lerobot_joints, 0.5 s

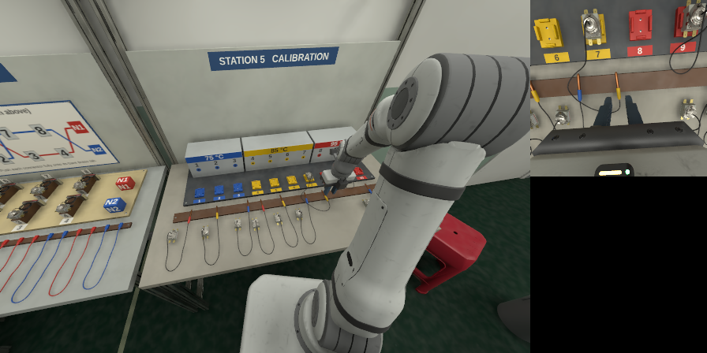R joints 10 17 124 3 35 -29, 487 -69 65, 8 2 -100, 28 -96 0, 24. Torso joints 405. Base. Head 5 46. Camera 4 157 637, 69 6 -72, 9 -100 0
{"j1.pos": 10.2, "j2.pos": 16.5, "j3.pos": 123.9, "j4.pos": 3.4, "j5.pos": 35.1, "j6.pos": -29.0, "grip.pos": 22, "t1.pos": 405.1, "forward.pos": 0.0, "left.pos": 0.0, "turn_left.pos": 0.0, "pan.pos": 5.1, "tilt.pos": 46.3}

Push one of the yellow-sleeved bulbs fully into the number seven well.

{"j1.pos": 10.6, "j2.pos": 20.7, "j3.pos": 125.7, "j4.pos": 5.1, "j5.pos": 29.0, "j6.pos": -33.4, "grip.pos": 15, "t1.pos": 405.1, "forward.pos": 0.0, "left.pos": 0.0, "turn_left.pos": 0.0, "pan.pos": 5.1, "tilt.pos": 46.3}
